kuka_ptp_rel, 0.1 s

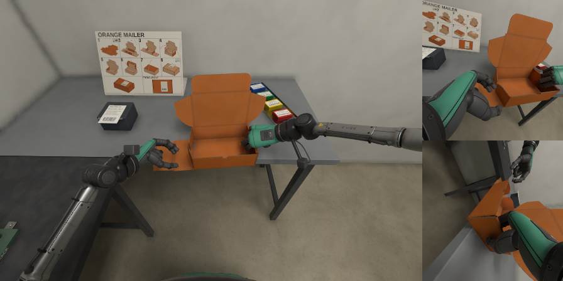R joints 80 44 -112 78 -32 25 56, 558 -136 886, 53 13 -84, -17 98 4, 3, tips 18 39 124, 28 57 124, 8 56 125, -10 41 59, -21 40 54. L joints -10 24 -5 118 44 -44 35, 450 132 940, 19 -72 -67, -98 -19 -8, 41, tips 15 -19 124, 24 -75 125, 6 -75 126, -10 -40 66, -21 -39 60. Torso joints 357. Base. Head 2 46. Camera 93 2 1414, 68 2 -74, 3 -100 0

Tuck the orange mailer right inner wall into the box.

R: PTP_REL {A1 0.01, A2 -0.07, A3 -0.02, A4 -0.06, A5 0.01, A6 0.01, A7 0.02}
R: GRIP(0.0)
R: SET_index({index_x 0.2, index_y 1.0, index_z 1.4})
R: SET_little({little_x -0.3, little_y 0.8, little_z -1.3})
L: GRIP(41.6)
